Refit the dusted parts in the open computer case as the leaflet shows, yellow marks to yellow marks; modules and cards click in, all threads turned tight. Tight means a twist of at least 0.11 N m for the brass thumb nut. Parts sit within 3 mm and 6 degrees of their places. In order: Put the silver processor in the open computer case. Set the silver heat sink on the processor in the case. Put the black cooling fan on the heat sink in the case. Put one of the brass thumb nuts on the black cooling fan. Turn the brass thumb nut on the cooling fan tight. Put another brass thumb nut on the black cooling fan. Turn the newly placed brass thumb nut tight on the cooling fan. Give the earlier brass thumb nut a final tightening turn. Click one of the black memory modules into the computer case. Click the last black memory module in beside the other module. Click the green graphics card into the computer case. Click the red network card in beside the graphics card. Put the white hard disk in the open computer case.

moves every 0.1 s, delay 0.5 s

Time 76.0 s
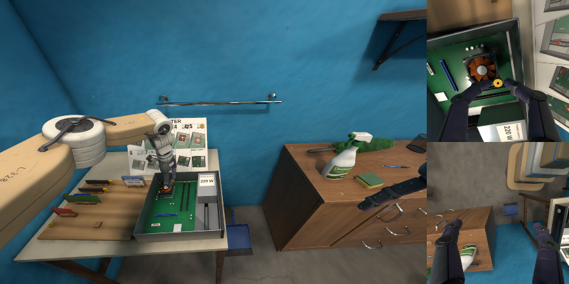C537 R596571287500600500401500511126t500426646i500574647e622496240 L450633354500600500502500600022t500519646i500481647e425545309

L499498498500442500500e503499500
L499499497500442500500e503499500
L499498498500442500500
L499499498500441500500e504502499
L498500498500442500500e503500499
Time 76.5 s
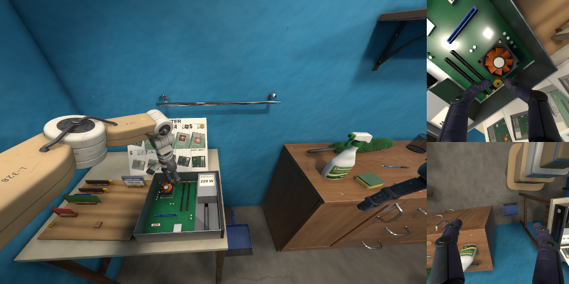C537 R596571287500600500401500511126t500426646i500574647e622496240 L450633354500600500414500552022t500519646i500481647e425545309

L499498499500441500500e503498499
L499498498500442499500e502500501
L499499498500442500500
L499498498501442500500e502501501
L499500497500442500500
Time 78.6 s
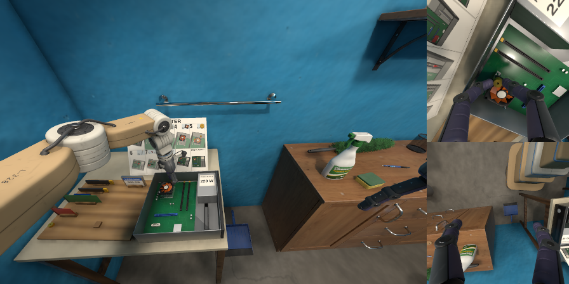C537 R596571287500600500401500511126t500426646i500574647e622496240 L450633354500600500560500420014t500515647i500485647e425548309

L499498498500551500500e503490501
L499498498500556499500
L499498498500558500500
L499498498500558500500
L499498498500558500500
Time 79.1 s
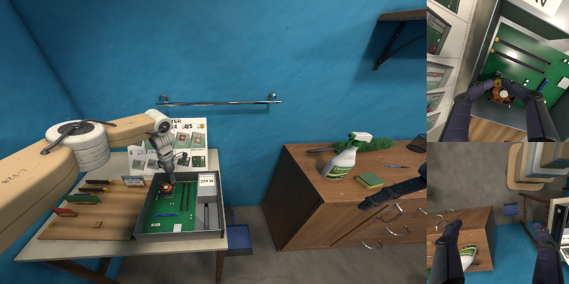C537 R596571288500600500401500511126t500426646i500574647e622496240 L450633354500600500543500410011t500514646i500486646e425547309

L499498498500559500500
L499498498500559500500
L499499498500559500500
L500498498500558500500e505497501
L500498498500558500500e504501500
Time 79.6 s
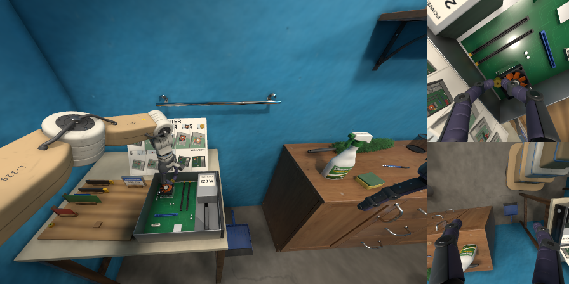C537 R596571287500600500401500511126t500426646i500574647e622496240 L450633354500600500449500414011t500513646i500486646e425542309

L500499498500558500500e504502500
L500499498500559500500e504502499
L500498498500559500500e504502500
L499498498500559500500e503502500
L499499498500558500500e503504500
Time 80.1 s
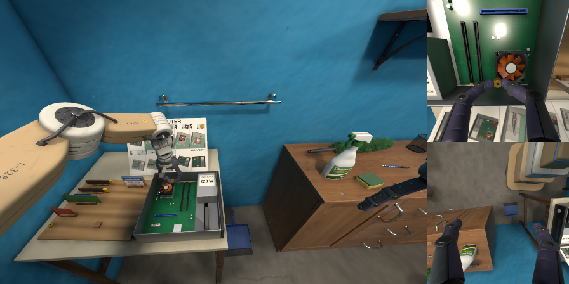C537 R596571287500600500401500511126t500426646i500574647e622496240 L449633354500600500400500502011t500513646i500486646e426538309

L499499498500559500500
L499498498500559500500e503502500
L499498497500558500500e502504500
L499499497500558500500
L499498498500559500500e503500501
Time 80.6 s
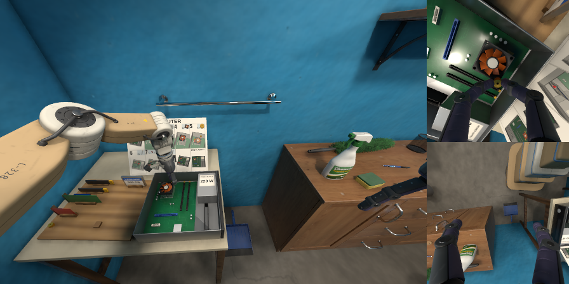C537 R596571287500600500401500511126t500426646i500574647e622496240 L450633354500600500451500587011t500513646i500486646e426538309

Re499500503 L499498498500559500500e502503500
L499498498500559500500
L499498498500558500500e504502500
L499499498500559500500
L499498498500559499500e501502501
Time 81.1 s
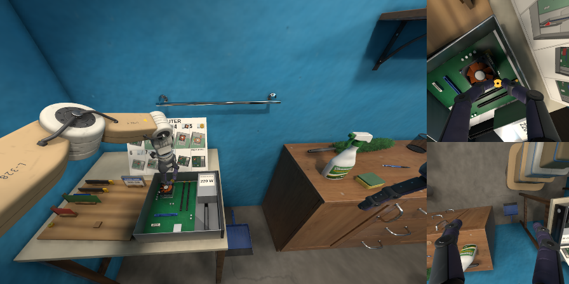C537 R596570287500600500401500511126t500426646i500574647e622496240 L450634353500600500551500586011t500514646i500486646e426538309

L499498498500559500500
L499499498500556500500
L499498498500547500500
L499498498500535499500
L499498498500518499500
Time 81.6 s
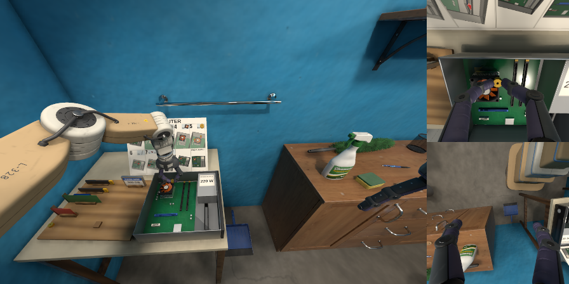C537 R596571287500600500401500511126t500426646i500574647e622496240 L450633353500600500600500500011t500513646i500486646e426538309

L499498499500507500500
hold
hold
hold
hold
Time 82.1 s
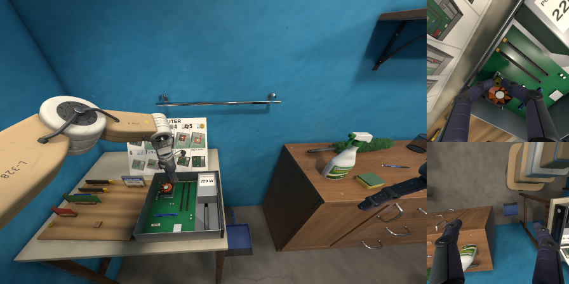C537 R596571287500600500401500511126t500426646i500574647e622496240 L450633353500600500563500422011t500513646i500486646e427535309

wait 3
L499498499500502500500t500495498i500508497
L499498499500504500500t500499500i500501500
L499498499501501500500t500502500i500498500
L499498499501495499500t500504500i500496500
L499498499500485499500i500496500
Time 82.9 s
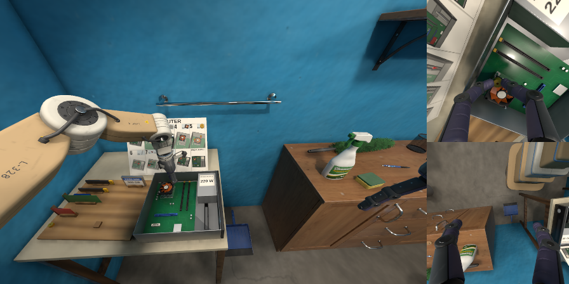C537 R596570287500600500401500511126t500426646i500574647e622496240 L450633354500600500558500418011t500513646i500486646e428535309

L499499499500475500500
L499499498500461500500t500502500i500499500
L499499498500448500500
L499499498500443500500
L498499498500443500500
